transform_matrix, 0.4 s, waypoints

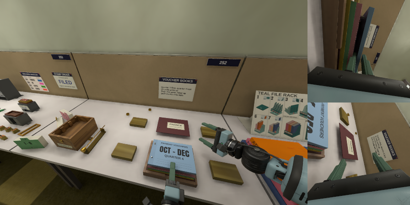R 637 -159 916, 72 65 -25, 33 -1 94, 80. L 454 -11 858, 100 0 0, 0 0 100, 17. Base. Head 12 31. Camera 202 19 1335, 84 18 -52, 21 -98 0
right matrix: -0.616 0.329 0.716 0.637 0.757 -0.006 0.654 -0.159 0.219 0.944 -0.245 0.916; gripper: 0.080
left matrix: -0.002 0.002 1.000 0.454 1.000 -0.003 0.002 -0.011 0.003 1.000 -0.002 0.858; gripper: 0.017
base: 0.000 0.000 0.000
head: 0.210 0.542

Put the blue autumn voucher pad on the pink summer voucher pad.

right matrix: -0.663 0.367 0.653 0.666 0.702 0.001 0.712 -0.125 0.261 0.930 -0.258 0.876
left matrix: 0.000 0.011 1.000 0.431 1.000 -0.004 0.000 -0.035 0.004 1.000 -0.011 0.859
head: 0.212 0.539
